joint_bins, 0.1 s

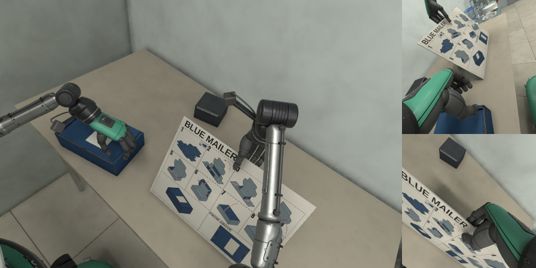R joints 81 19 -45 70 56 -107 28, 586 -115 244, -43 0 -90, 89 14 -43, 11, tips 15 31 124, 22 58 126, 4 57 124, -12 54 122, -27 55 110. L joints 15 51 -3 120 83 -79 -24, 418 205 130, -7 -15 -99, -55 83 -8, 40, tips 15 -19 125, 21 -74 126, 4 -74 125, -12 -75 122, -27 -77 109. Torso joints 239. Base. Camera 206 -212 775, 55 34 -76, 64 -76 13

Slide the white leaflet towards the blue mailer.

128 128 128 128 128 128 128 112 128 124 128 128 132 128 128 133 128 128 132 128 128 132 128 128 128 128 128 128 128 128 107 128 128 128 128 128 128 128 128 128 128 128 128 128 128 128 128 128 128 128
